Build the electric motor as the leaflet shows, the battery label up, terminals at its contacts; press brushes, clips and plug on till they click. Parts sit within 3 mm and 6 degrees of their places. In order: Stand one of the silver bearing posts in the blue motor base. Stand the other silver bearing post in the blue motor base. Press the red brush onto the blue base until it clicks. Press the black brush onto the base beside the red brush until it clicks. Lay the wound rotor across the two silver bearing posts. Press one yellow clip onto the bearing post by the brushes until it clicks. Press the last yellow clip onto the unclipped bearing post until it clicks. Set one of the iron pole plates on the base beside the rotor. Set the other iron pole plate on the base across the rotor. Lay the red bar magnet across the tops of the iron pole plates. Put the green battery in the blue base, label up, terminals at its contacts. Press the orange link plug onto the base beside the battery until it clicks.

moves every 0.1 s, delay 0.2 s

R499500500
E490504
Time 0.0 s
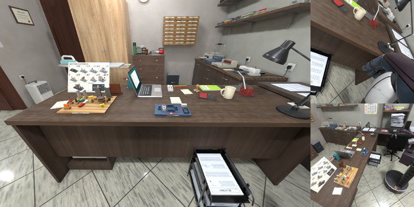C529 R618547284500600500545500589080t513490603i518589604m503590605r489590602l476588586e607527200 E528529

E465515
E431529
E400542
E383549
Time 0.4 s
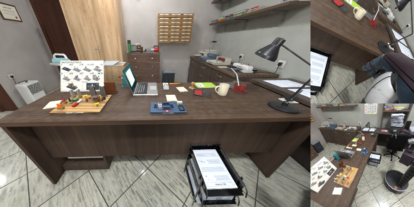C530 R614547292500600500539500592080t513490603i518589604m503590605r489590602l476588586e609526207 E524531

E383549
E402541
E436527
hold
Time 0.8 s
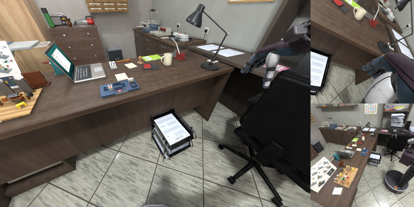C543 R568542340500600500489500599080t513490603i518589604m503590605r489590602l476588586e605522264 E494543

hold
hold
hold
hold
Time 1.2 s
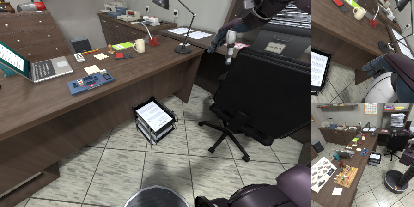C546 R555541347500600500477500597080t513490603i518589604m503590605r489590602l476588586e601521276 E487546

hold
R499499500
R499497500
R499492499e500493500
R499486499e501487500
R499481499e501481500
R499477500e500478500
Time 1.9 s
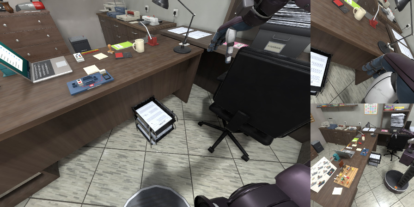C546 R555541347500600500477500597080t513490603i518589604m503590605r489590602l476588586e600520276 E487546

R499472500e499476500
R499471499e499475500
R499475499e500477500
R499478499e501478500
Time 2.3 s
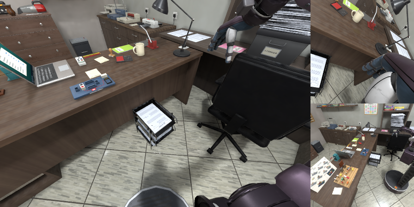C546 R555540348500600500477500597080t513490603i518589604m503590605r489590602l476588586e600519276 E487546

R499476500e500478500
R499477500e500478500
R498478499e501479500
R499477499e501478500
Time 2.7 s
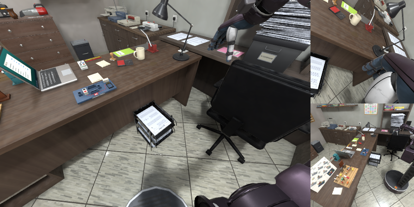C546 R555539348500600500477500597080t513490603i518589604m503590605r489590602l476588586e600519276 E487546

R499475499e500477500
R499477500e500478500
R499479500e501479500
R499478500e501478500
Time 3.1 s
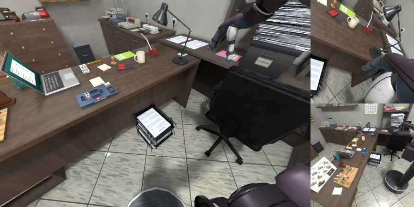C546 R555539347500600500477500597080t513490603i518589604m503590605r489590602l476588586e600519276 E487546

R499476499e501477500
R499476499e501477500
R499475499e501477500
R499476500e500477500
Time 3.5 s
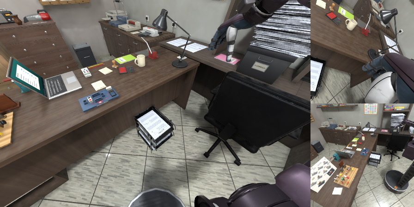C546 R555540348500600500477500597080t513490603i518589604m503590605r489590602l476588586e600519276 E487546

R499478500e500478500
R498482499e502481499
R498488499e503486499
R499494499
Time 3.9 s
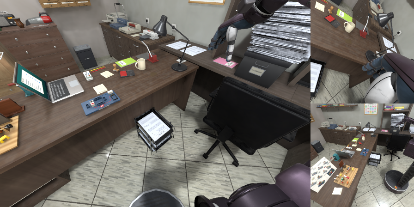C546 R555540348500600500477500597080t513490603i518589604m503590605r489590602l476588586e600519276 E487546

hold
hold
hold
hold
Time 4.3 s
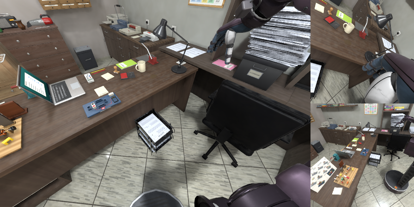C546 R555541347500600500477500597080t513490603i518589604m503590605r489590602l476588586e601521276 E487546

hold
Ri499500500m500490501r500495501l500499500
Ri497500500m500463490r500472498l501485506
Ri496500500m501450470r501448478l504459500
Ri496500500m502461461r502452460l506447479
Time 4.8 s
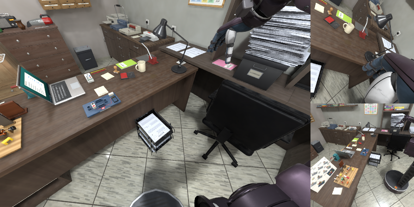C546 R555541347500600500477500597080t513490603i517589604m503577605r489582603l477585587e600521276 E487546

Rm502481469r501472457l504461462
Rl502485466
Rm500498494r501499492l500499483
Rm500500496r500500498l500500494
